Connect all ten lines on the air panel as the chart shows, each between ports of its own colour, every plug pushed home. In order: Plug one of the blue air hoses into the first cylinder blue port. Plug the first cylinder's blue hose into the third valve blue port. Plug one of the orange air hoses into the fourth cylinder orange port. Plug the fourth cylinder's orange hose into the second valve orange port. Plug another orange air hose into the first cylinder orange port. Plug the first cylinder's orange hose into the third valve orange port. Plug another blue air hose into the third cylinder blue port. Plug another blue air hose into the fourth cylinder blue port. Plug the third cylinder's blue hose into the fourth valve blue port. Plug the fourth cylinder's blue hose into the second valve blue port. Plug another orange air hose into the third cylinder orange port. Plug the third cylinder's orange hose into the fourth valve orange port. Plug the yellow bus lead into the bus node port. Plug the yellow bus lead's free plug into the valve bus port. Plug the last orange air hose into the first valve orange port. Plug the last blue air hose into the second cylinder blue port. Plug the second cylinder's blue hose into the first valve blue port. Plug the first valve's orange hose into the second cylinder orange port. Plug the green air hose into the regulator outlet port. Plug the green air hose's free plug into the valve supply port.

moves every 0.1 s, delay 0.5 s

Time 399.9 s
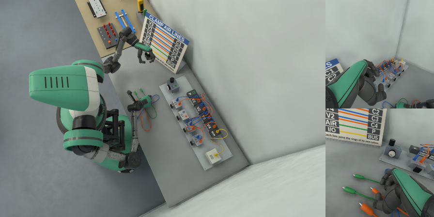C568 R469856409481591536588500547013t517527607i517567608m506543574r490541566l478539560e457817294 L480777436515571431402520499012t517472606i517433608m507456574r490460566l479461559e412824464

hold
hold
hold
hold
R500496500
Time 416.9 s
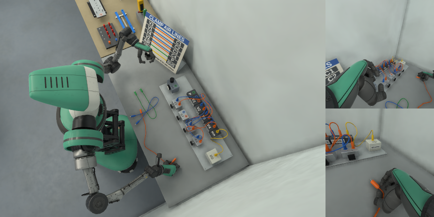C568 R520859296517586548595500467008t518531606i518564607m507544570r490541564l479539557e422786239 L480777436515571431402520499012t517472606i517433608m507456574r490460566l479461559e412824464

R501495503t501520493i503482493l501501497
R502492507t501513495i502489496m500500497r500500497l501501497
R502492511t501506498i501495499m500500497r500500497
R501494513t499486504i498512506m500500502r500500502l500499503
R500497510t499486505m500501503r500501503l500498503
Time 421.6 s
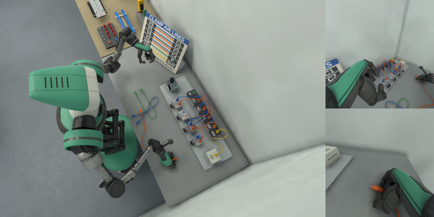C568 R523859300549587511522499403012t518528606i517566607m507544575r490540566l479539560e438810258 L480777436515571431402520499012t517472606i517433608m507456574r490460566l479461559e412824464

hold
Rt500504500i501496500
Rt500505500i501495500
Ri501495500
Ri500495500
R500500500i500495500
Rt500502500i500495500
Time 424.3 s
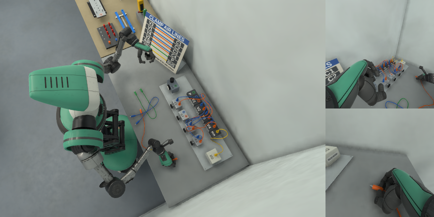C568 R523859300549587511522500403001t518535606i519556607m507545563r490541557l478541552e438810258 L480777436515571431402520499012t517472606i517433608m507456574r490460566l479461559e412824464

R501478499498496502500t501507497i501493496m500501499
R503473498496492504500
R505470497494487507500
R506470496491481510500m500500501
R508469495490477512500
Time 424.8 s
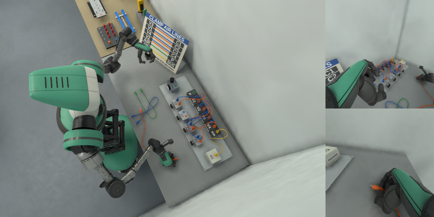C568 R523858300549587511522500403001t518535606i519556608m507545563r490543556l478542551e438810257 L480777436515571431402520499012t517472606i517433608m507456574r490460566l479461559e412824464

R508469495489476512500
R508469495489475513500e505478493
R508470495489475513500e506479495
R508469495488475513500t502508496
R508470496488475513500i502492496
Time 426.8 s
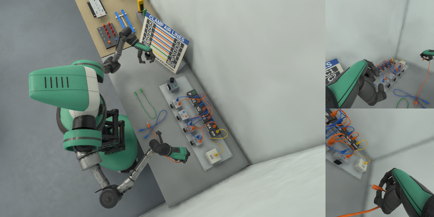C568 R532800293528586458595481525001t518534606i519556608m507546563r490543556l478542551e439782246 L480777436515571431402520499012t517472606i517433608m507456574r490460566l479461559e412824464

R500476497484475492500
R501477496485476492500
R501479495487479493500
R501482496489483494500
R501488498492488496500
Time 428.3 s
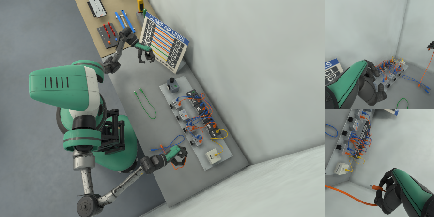C568 R534771290586542471532500595001t518534606i519556608m507546562r490543555l478542550e420771237 L480777436515571431402520499012t517472606i517433608m507456574r490460566l479461559e412824464

hold
hold
R502504506
R505508513
R509516525500499500500
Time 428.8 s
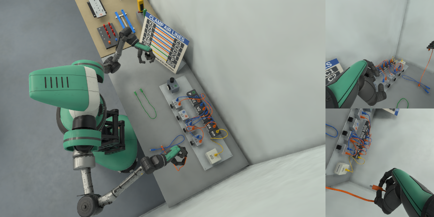C568 R534772290586542470533500595002t518534606i519556608m507546562r490543555l478542550e420771237 L480777436515571431402520499012t517472606i517433608m507456574r490460566l479461559e412824464

R513523536e528511510
R516530546499499499500e535516515
R518533552499498499500t501510495i501490494m500500501r500500501
R519536555500498499500t501512494i501488493
R519536555500498499500t501513493i502487492
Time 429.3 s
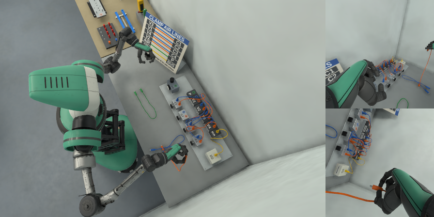C568 R536774294586542471533500595001t518534606i519556608m507546562r490543555l478542550e422772238 L480777436515571431402520499012t517472606i517433608m507456574r490460566l479461559e412824464

R519535556500498499500t502515492i502485491
R518535555500498499500t503517490i499484490
R517532550500498499500t503519489i501483489
R514527542
R510519530500499499500
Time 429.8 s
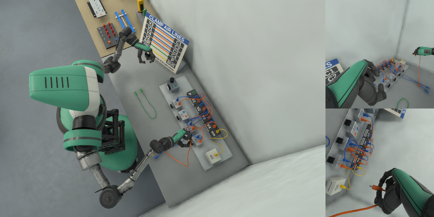C568 R545791319587542473530500595002t517534607i522556608m507546563r490543556l478542551e440782247 L480777436515571431402520499012t517472606i517433608m507456574r490460566l479461559e412824464

R506512518i503483488
R503506508
Rt502514492i502486491r500500499
Rt502510495i502491494m500500499
Rt502509495i501491495
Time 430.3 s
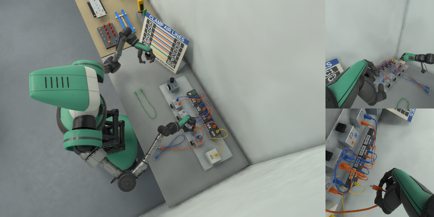C568 R554807345588541475527500596001t517535607i519556608m507546563r490543556l478542551e456795265 L480777436515571431402520499012t517472606i517433608m507456574r490460566l479461559e412824464

hold
hold
B502501509
B507502525
B512504542
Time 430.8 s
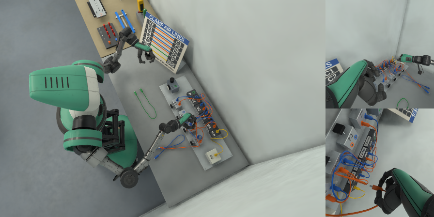C568 R555809348588540475527500596001t517534607i521556608m507546562r490543556l478542551e458797270 L480777436515571431402520499012t517472606i517433608m507456574r490460566l479461559e412824464

B515505551
B514505550
B511503538
B505501520
hold
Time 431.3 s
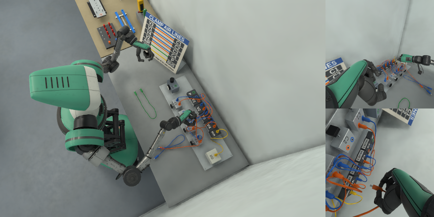C568 R557809356589540480522500598001t518534606i519556608m507546562r490543555l478542551e462797272 L478777441518571432402520495012t517472606i517433608m507456574r490460566l479461559e410824465

hold
hold
hold
R501502506
R502503510
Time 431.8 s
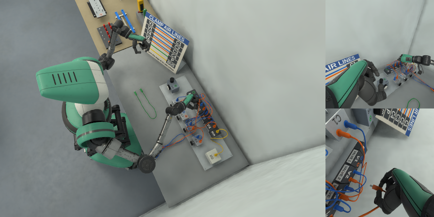C568 R562809382591541491510501600001t518534606i519556608m507546562r490543555l478542551e480797287 L473778455527571434404520482012t517472606i517433608m507456574r490460566l479461559e400824471

R503506519500499499500
R506509526
R508515531500499499500t500510495m500500501
R510519531t500511495i502490494
R510523523t501513494i503488493
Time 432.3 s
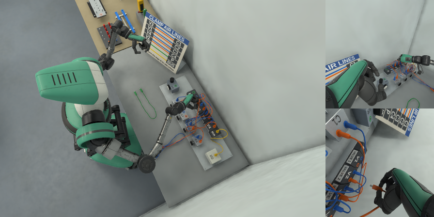C568 R562810383591541491509500600001t518534606i519556608m507546562r490543555l478542551e480798288 L472777455527571434404520482012t517472606i517433608m507456574r490460566l479461559e400824471

R511523514500499499500t501514492i503486491
R510521506t502516491i504485490
R509516502t502518490i504484489
R506511500t502517490
R503507499t501512494i502488493m500500499
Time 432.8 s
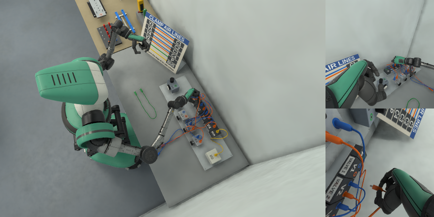C568 R566817397591540492508500600001t517534607i519556608m507546563r490543555l478542551e482801301 L472777455527571435404520482012t517472606i517433608m507456574r490460566l479461559e400824471

R501503499t501509496i502491495
hold
Rt501509495
Rm500500501
hold
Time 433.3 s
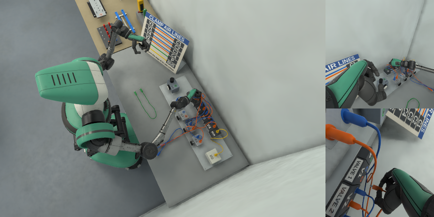C568 R571826399592539493508500600001t517534606i519556608m507546563r490543555l478542551e482804307 L472777455527571435404520482012t517472606i517433608m507456574r490460566l479461559e400824471

hold
R500499500
hold
R500499501
hold
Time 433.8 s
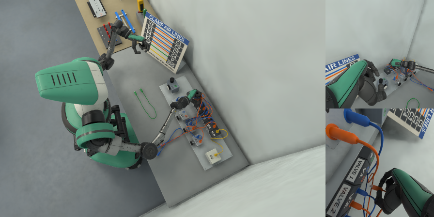C568 R571826399592539493508500600001t517534607i519556608m507546562r490543555l478542551e482805307 L472777455527571435404520482012t517472606i517433608m507456574r490460566l479461559e400824471

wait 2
R500500499501500500500
R499502499502500499500
R499504499503500499500
R499505500504500499500
R499505500504500498500
R499505500503500498500
R499505499503500498500
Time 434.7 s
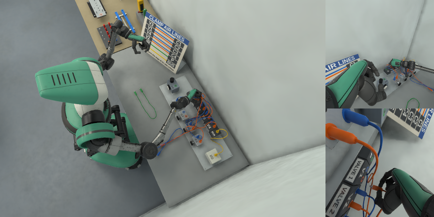C568 R571826399592539493508500600001t517534607i519556608m507546563r490543555l478542551e482805307 L472777455527571435404520482012t517472606i517433608m507456574r490460566l479461559e400824471

R499504499503500498500
R499505499503500498500
R499504500
R500505500
R500504500
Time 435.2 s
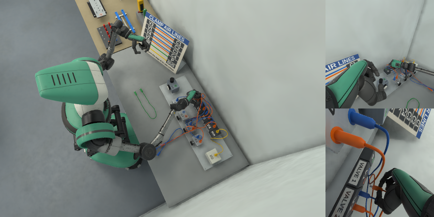C568 R571829399593537495507494600001t517534607i519556608m507546563r490543555l478542551e479809307 L472777455527571435404520482012t517472606i517433608m507456574r490460566l479461559e400824471

R500504500
R500503500
R500502501
R499501503
R499500504
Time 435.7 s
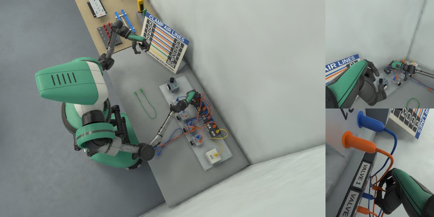C568 R570831399594535497507490599001t517534607i519556608m507546563r490543555l478542551e477813307 L472777455527571435404520482012t517472606i517433608m507456574r490460566l479461559e400824471

R499500504
R500499503
R500499503
R500499503
R500499501
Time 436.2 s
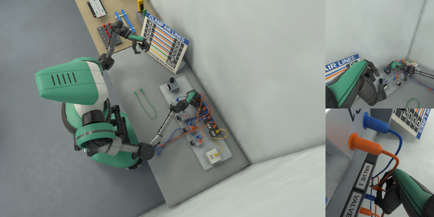C568 R570833399594535497507490599001t517534607i519556608m507546563r490543555l478542551e476813308 L472777455527571435404520482012t517472606i517433608m507456574r490460566l479461559e400824471

hold
hold
hold
R500499500
hold
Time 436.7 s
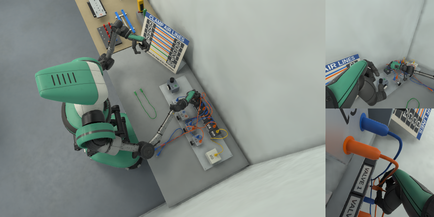C568 R570833401594535497507490599001t517534607i519556608m507546563r490543555l478542551e477813310 L472777455527571435404520482012t517472606i517433608m507456574r490460566l479461559e400824471

R500499500499500500500
hold
R500500500
R500501500
R500503501
R500504501
R499505500
R499505500
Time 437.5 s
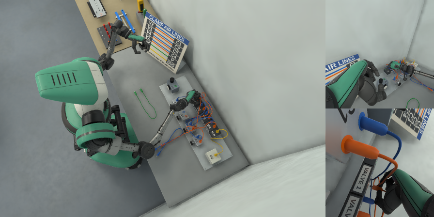C568 R570832401594535496507491599001t517534607i519556608m507546563r490543555l478542551e477813309 L472777455527571435404520482012t517472606i517433608m507456574r490460566l479461559e400824471

R500507500t502510495i501490494
R500508500t503512494i502488493
R500500500t504514493i503487492
Rt504515492i503486491
hold
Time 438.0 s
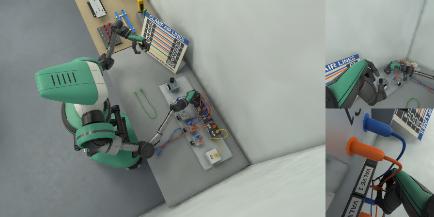C568 R570834401594535497507491599001t516534606i519556608m507546563r490543555l478542551e476814310 L472777455527571435404520482012t517472606i517433608m507456574r490460566l479461559e400824471

hold
hold
hold
R500499500t503516491i503485490
R500496500t503518490i503483489
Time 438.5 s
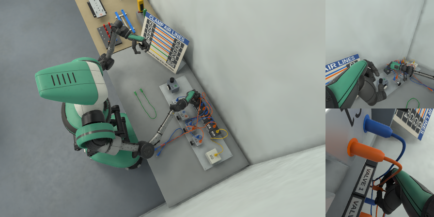C568 R570834402594535496507491599001t516534606i519556608m507546563r490543555l478542551e476814310 L472777455527571435404520482012t517472606i517433608m507456574r490460566l479461559e400825470

R501491499498500501500t503517490i503484489
R501486498497500502500t502513494i503488493m500500499
R502484496496500502500t502510495i502490494
R501487495495500503500i502491495
R501490496495500503500
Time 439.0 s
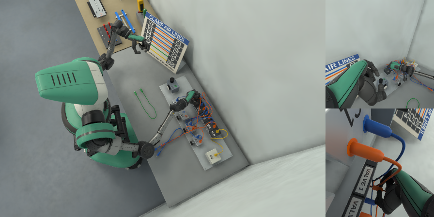C568 R570834401594535496507491599001t517534606i519556608m507546563r490543555l478542551e476814310 L472777455527571435404520482012t517472606i517433608m507456574r490460566l479461559e400824471

R501494497496500502500i500490494m500500501
R501497498i501491495
R500499499499500501500
hold
hold
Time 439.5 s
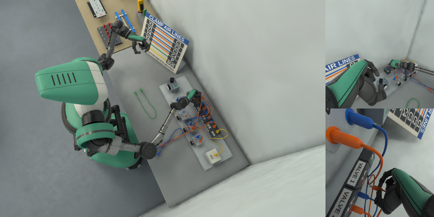C568 R571828400592538494507498600002t517534607i520556609m507546562r490543555l478542551e480808308 L472777455527571435404520482012t517472606i517433608m507456574r490460566l479461559e400824471

hold
hold
hold
R500502500501500499500
R499504499503500498500
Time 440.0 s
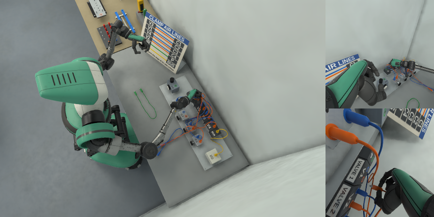C568 R571827399592539493507501600002t517534607i520556608m507546563r490543555l478542551e482805307 L472777455527571435404520482012t517472606i517433608m507456574r490460566l479461559e400824471

R499505499503500497500
R499505499503500497500
R499505500503500497500t501510496
R499506499503500497500
R499505499503500498500
R499505499502501499500
R500505500
R500505500500500499500
